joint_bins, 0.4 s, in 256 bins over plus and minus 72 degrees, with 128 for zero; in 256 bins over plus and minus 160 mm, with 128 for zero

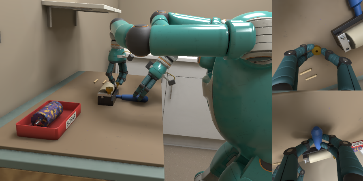R joints 111 28 -91 121 52 -76 33, 398 93 35, 51 24 -82, -11 97 21, 18, tips 0 -18 145, 12 19 147, -12 14 145. L joints 98 26 -64 73 -98 97 129, 521 -20 47, 0 1 -100, 46 89 1, 17, tips 0 17 145, 12 -17 146, -12 -17 146. Torso joints 452. Base. Camera 254 934 309, 17 -94 -29, -98 -20 7

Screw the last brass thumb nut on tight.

128 128 128 128 128 128 128 6 128 128 128 128 128 128 128 128 128 133 133 133 132 133 135 147 5 128 128 128 128 128 128 128 128 128 128 128 128 128
